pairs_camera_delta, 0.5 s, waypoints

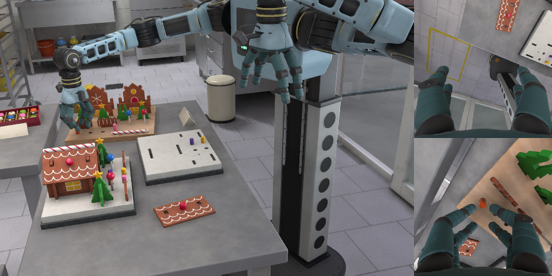R -425 -46 1371, 4 91 41, 63 -35 70, 21, tips 19 -19 131, 19 19 131, -19 18 132, -19 -19 131. L 131 -105 856, 4 91 41, -56 -32 77, 112, tips 19 66 131, 19 -66 131, -19 -66 131, -19 66 131. Base. Camera 563, -4 -91 -41

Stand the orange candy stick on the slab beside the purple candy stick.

R: position x=+1 y=+14 z=+6 grip=-19 thumb thumb_x=+0 thumb_y=+10 thumb_z=+0 index index_x=+0 index_y=-11 index_z=+0 middle middle_x=+0 middle_y=-11 middle_z=+0 ring ring_x=+0 ring_y=+11 ring_z=+0 | L: position x=+0 y=+0 z=+0 | base forward=+0 left=+0 turn_left=+0.0
